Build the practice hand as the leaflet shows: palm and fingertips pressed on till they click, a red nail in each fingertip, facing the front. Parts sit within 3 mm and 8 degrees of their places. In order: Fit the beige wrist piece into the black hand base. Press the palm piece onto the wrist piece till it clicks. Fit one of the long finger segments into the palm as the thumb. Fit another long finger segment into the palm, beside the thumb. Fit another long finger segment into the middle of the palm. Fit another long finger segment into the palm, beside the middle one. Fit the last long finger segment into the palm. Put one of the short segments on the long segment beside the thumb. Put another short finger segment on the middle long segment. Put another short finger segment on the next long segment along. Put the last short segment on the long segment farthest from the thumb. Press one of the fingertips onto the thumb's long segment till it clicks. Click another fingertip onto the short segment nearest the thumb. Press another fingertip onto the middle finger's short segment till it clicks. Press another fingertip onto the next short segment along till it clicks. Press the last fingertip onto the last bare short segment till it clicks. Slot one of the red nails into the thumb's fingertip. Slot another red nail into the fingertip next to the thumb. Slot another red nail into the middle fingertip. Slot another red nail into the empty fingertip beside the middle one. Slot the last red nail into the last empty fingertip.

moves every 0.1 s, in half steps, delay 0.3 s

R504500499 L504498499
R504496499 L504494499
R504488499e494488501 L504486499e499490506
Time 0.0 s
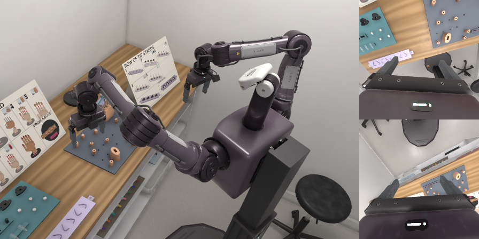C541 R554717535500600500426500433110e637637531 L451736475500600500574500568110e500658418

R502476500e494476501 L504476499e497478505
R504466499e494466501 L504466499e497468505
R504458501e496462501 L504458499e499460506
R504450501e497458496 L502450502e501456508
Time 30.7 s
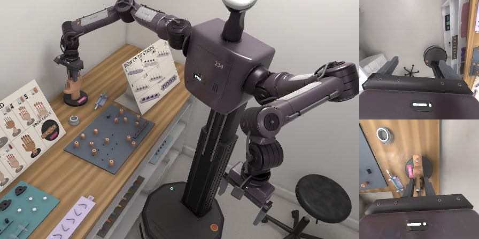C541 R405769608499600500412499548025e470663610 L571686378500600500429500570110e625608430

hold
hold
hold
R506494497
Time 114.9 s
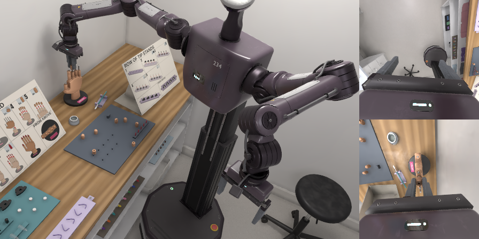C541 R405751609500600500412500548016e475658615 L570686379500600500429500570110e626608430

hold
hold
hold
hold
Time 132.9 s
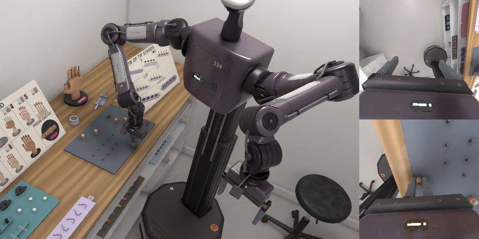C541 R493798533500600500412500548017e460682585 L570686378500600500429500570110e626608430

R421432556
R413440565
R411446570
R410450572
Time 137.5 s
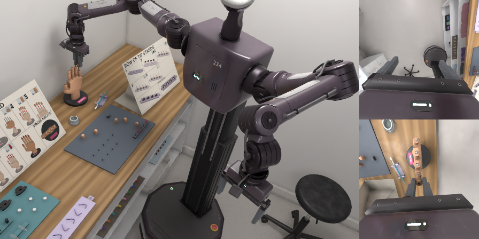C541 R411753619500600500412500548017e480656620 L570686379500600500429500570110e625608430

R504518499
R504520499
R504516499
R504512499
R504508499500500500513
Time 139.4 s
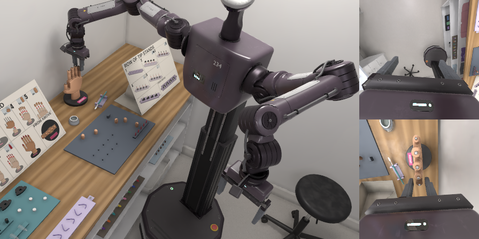C541 R410757619500600500412500548030e479657619 L570686378500600500429500570110e626608430

R574482472500508500500
R594498460500512500500
R606512449500514500500
R605528440498514500500
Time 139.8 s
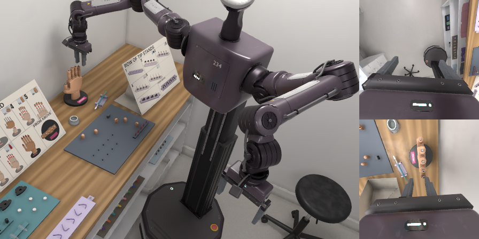C541 R414749618500600500412500548030e485653624 L570686378500600500429500570110e626608430

R597540433498514500500e535500514
R586550429500516498500e516510507
R578556426500516498500e494514499
R569564424498514500500e476518492
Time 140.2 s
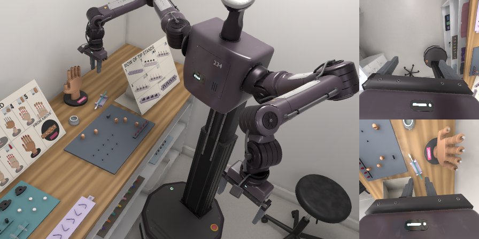C541 R438751606499600500418499557030e500649631 L570686379500600500429500570110e625608430

R561570423498514500500
R555572425500514500500
R548572428500514500500
R536566442498510500500
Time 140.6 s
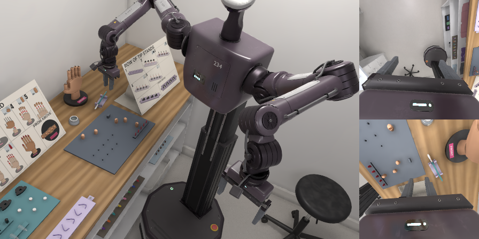C541 R453762592500600501425500566030e500652631 L570685378500600500429500570110e625608430

R525554459498506500500
R516542475
R510532488500502500500
R506522497
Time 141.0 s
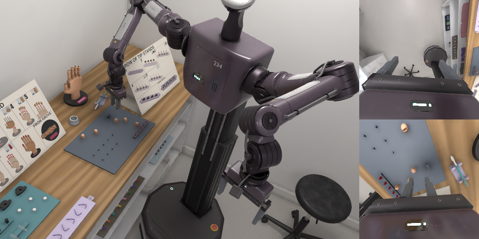C541 R465780574500600500433500574030e484657623 L570686378500600500429500570110e625608430

R502514500
hold
hold
hold
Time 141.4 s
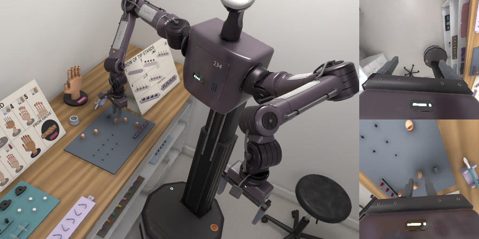C541 R467788570500600500434500575030e477660617 L570686378500600500429500570110e626608430

hold
R502500502
R500500502
hold
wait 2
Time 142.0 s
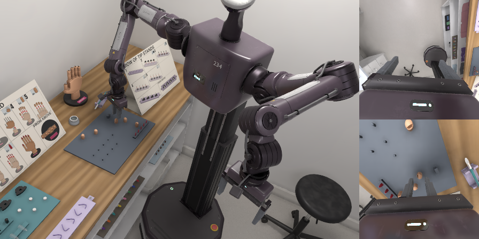C541 R467789570500600500434500575030e477661617 L570686378500600500429500570110e625608430

R502512502
R502524502
R502532502
R502536502
R502532502
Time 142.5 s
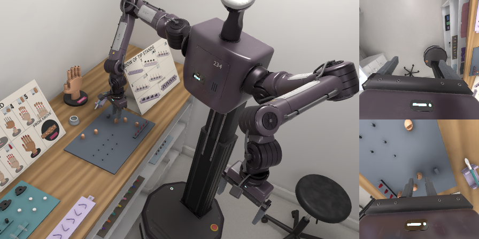C541 R467791570500600500434500575030e476661616 L570686378500600500429500570110e625608430

R502524502
R502516502
R502508500498502502500
hold
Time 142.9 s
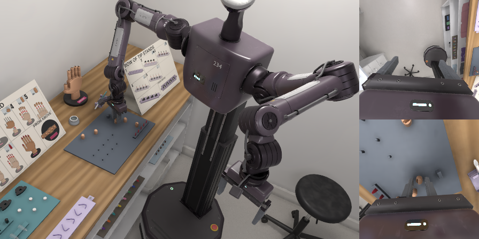C541 R467797570500600500434500575030e471664611 L570686378500600500429500570110e625608430

R502500502500500500500
hold
R502500500500500500470
hold
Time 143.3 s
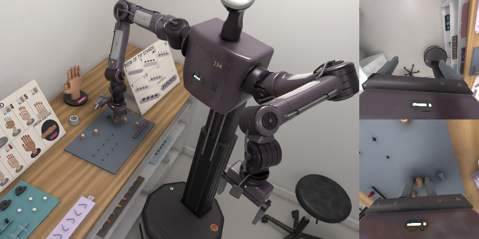C541 R467801571499600500435500576030e470666609 L570686378500600500429500570110e626608430

R502498502
hold
hold
hold
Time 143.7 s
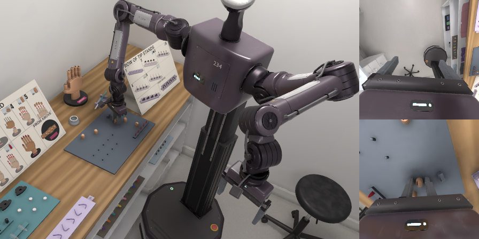C541 R467801570500600500435500576030e470666609 L570686378500600500429500570110e625608430

hold
hold
R498482500
R492466500
R470452502500496500500
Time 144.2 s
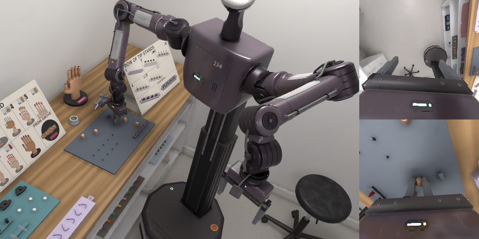C541 R467801571500600500435500576017e470666609 L570686378500600500429500570110e626608430

R445442500500492500500
R421438505500490500500
R404436508500486500500
R399438515502484500500
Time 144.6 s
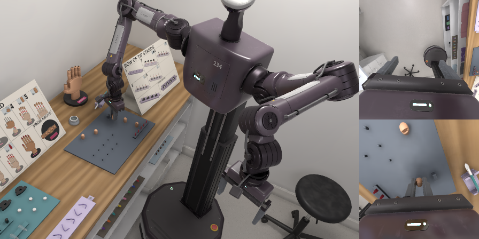C541 R463794570499600500434500575017e473663613 L570686378500600500429500570110e626608430

R398440521502484500500
R401440527500484500500
R405440536500484500500
R407442546500486500500
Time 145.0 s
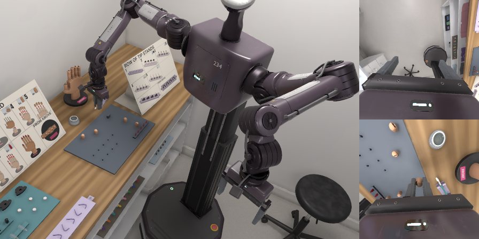C541 R440779573499600500425500566017e477660617 L570686378500600500429500570110e625608430

R410444553502486500500
R413450559502484502500
R420460560500486502500
R435478555500490500500
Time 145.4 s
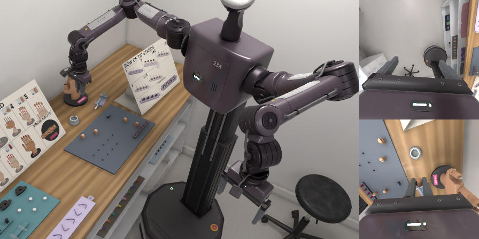C541 R421767580500600499419501558017e475660615 L570686378500600500429500570110e626608430

R452496546502492500500
R473512530502496502500
R488522514
R499518506
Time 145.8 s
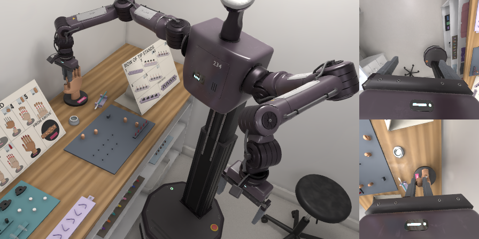C541 R401759594501600499413501549017e470661609 L570686379500600500429500570110e626608430

R502512502
R504506501
hold
hold
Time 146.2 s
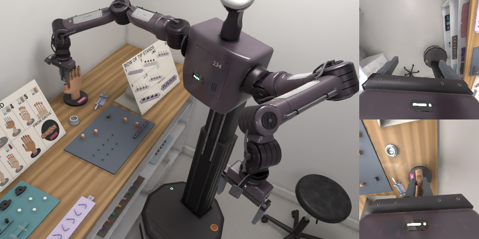C541 R398763597500600500412500548017e467663605 L570686378500600500429500570110e626608430

hold
hold
hold
R504496499
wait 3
R504502499
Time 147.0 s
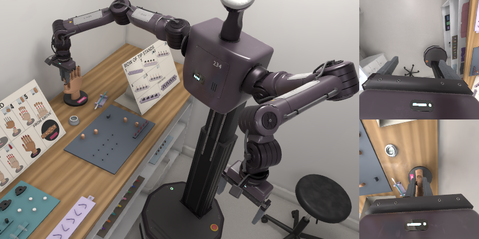C541 R399764597500600500412500548017e466664605 L570686378500600500429500570110e626608430

R504506499
R504508499
R504506499
R502504500
R502502500
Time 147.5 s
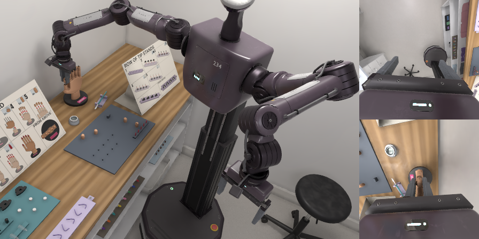C541 R399765597500600500412500548017e466664605 L570686378500600500429500570110e626608430

R504504499
R504504499
hold
hold
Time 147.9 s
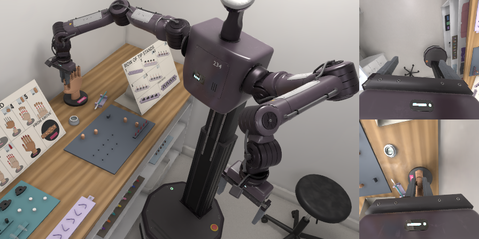C541 R398766597500600500412500548017e466664604 L570686378500600500429500570110e626608430

R504506501
R504510501
R504516501
R504518501
R504516501
hold
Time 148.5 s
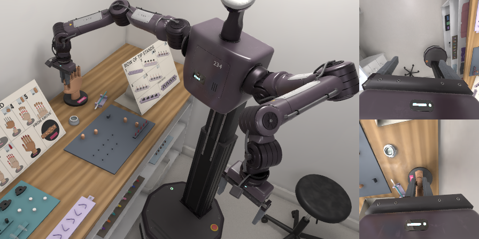C541 R398767597499600500412499548017e466665604 L570686378500600500429500570110e626608430

hold
R504506499
R504502499
R504498499
R504494501
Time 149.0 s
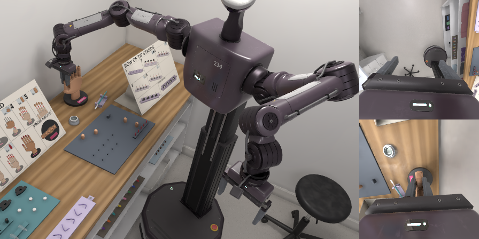C541 R398768597499600500412499548017e465665603 L570686378500600500429500570110e625608430

hold
hold
R504494499500500500500
hold
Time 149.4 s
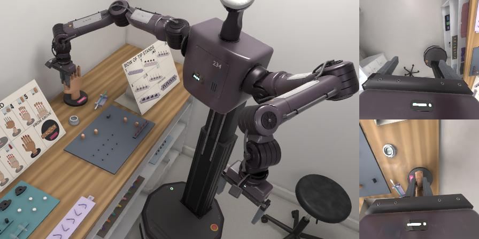C541 R398768597500600500412500548017e466665603 L570685379500600500429500570110e626608430

hold
R504496499
R504498499500500500513
hold
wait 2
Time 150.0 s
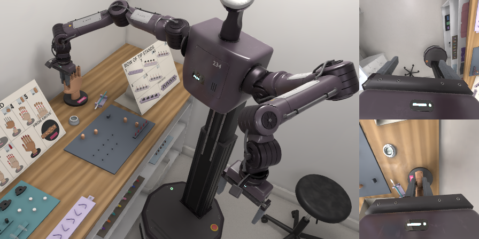C541 R398768597500600500412500548017e465665603 L570685379500600500429500570110e626608430

hold
hold
R504482501
R504462499
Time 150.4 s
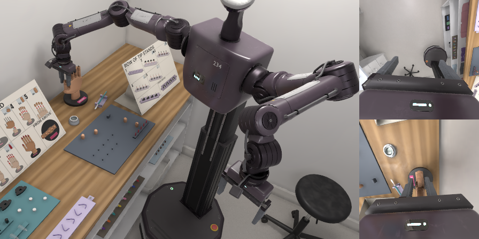C541 R399768597500600500412500548030e465665603 L570686378500600500429500570110e626608430

R505448495500502500500
R509442484500506500500
R517450462500520500500
R527464436500536500500
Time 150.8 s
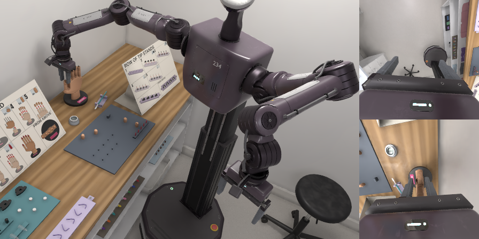C541 R399763597500600500412500548030e466664604 L570686378500600500429500570110e626608430

R539484417500552500500
R549502405500562500500
R558518408500564500500
R565532412498566500500
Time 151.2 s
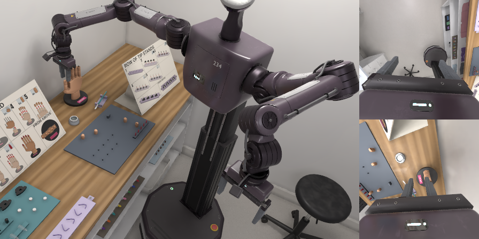C541 R403754586500600500424500565030e469661608 L570685379500600500429500570110e626608430

R571540424498568500500
R575548433500566500500
R578556440500566500500
R579560446498566500500
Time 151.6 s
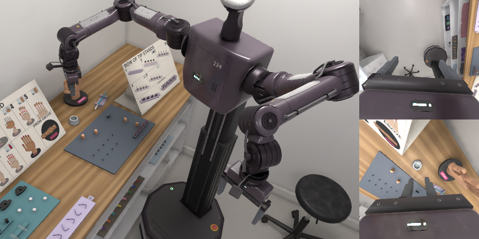C541 R416759566500600500465500594030e469661609 L570686378500600500429500570110e626608430

R577562455498566500500
R571562464500560500500e483516477
R558558473500546500500e483516473
R541548480498532500500e485516474
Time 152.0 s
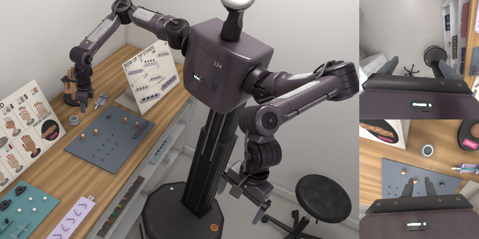C541 R432772553500600500515500599030e468664607 L570686378500600500429500570110e626608430

R529540492498518500500
R515530495500508500500
R508522500500502500500
R504512501
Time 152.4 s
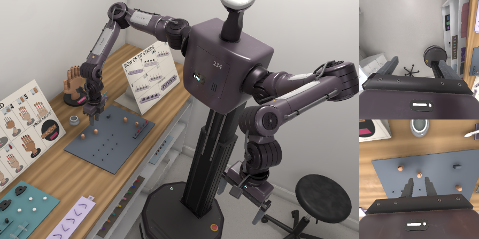C541 R443784548500600500544500590030e465667602 L570686378500600500429500570110e626608430

R502504502
hold
hold
hold
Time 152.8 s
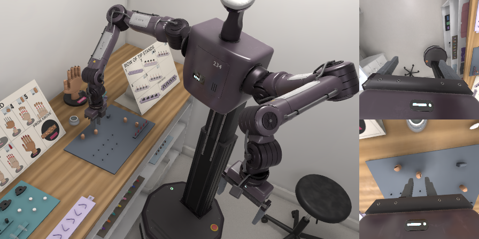C541 R445789547500600500547500588030e464669600 L570686378500600500429500570110e626608430

hold
R500500500
hold
R500500502
hold
R502498502
hold
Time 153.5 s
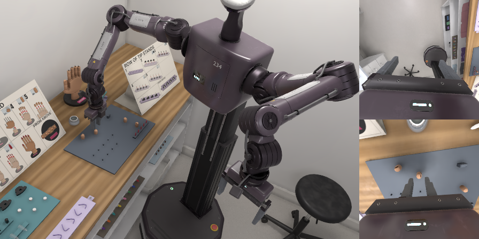C541 R445789547500600500547500588030e464669600 L570686378500600500429500570110e626608430

R502504500
R500516500
R500530500
R502536502
R502534502500502500500
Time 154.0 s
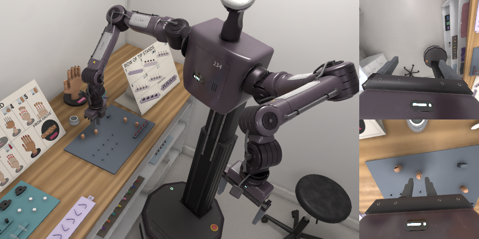C541 R445790547499600500547500588030e464670599 L570686378500600500429500570110e626608430

R502528502
R502518500500500500500
R502512502
R502506502
